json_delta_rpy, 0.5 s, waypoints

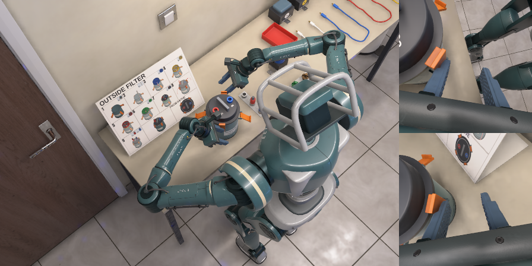R 485 -88 140, 29 56 -77, 89 -45 0, 48. L 314 67 134, -28 -55 -79, -90 43 2, 48. Base. Camera -219 553 1655, 36 -25 -90, -65 -76 -5

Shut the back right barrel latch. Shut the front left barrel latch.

{"right": {"position": {"x": -12.1, "y": 13.8, "z": 1.2}, "rotation": {"roll": 0.6, "pitch": 0.4, "yaw": 0.6}, "grip": 0.45}, "left": {"position": {"x": 11.6, "y": -12.2, "z": 1.2}, "rotation": {"roll": -0.7, "pitch": -0.6, "yaw": 0.3}, "grip": 0.45}, "base": {"forward": 0.0, "left": -0.2, "turn_left": 0.0}}
